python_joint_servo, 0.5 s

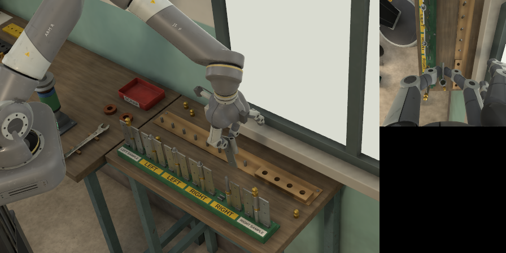R joints -30 49 -50 104 -105 -70 121, 594 -26 218, -2 17 -99, 86 50 7, 0, tips 0 -13 176, 30 107 169, 0 9 178, -30 107 169. Torso joints 945. Camera 301 -1243 1365, 12 75 -65, 95 -28 -14
arm.servo_j([-0.521, 0.858, -0.880, 1.807, -1.839, -1.220, 2.119])
arm.gripper.move(0.000)
arm.move_thumb(0.000, -0.013, 0.176)
arm.move_index(0.030, 0.107, 0.169)
arm.move_middle(0.000, 0.009, 0.178)
arm.move_ring(-0.030, 0.107, 0.169)
torso.move(0.945)

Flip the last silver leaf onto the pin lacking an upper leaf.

arm.servo_j([-0.608, 0.858, -0.937, 1.864, -1.863, -1.086, 2.069])
arm.move_thumb(0.000, -0.010, 0.175)
arm.move_index(0.030, 0.107, 0.170)
arm.move_middle(0.000, 0.003, 0.176)
arm.move_ring(-0.030, 0.107, 0.170)
